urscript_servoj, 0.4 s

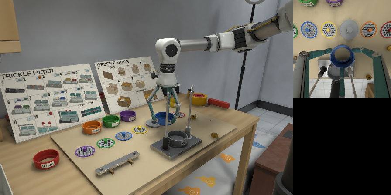R joints 59 50 -72 97 -111 86 2, 487 -204 914, 0 0 -100, -73 -69 0, 78, tips 0 -45 199, 39 23 199, -39 23 199. Torso joints 484. Base. Camera 117 557 1301, 49 -80 -33, -85 -53 2
servoj([1.0372, 0.8657, -1.2649, 1.6992, -1.9314, 1.5023, 0.0340])
rq_move(142)
set_thumb([0.000, -0.045, 0.199])
set_index([0.039, 0.023, 0.199])
set_middle([-0.039, 0.023, 0.199])
set_torso([0.484])
set_base([0.000, 0.000, 0.0000])

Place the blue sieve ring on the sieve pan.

servoj([0.9840, 0.8455, -1.2959, 1.9369, -1.9921, 1.5428, 0.2844])
rq_move(163)
set_thumb([0.000, -0.043, 0.199])
set_index([0.035, 0.021, 0.199])
set_middle([-0.034, 0.020, 0.199])
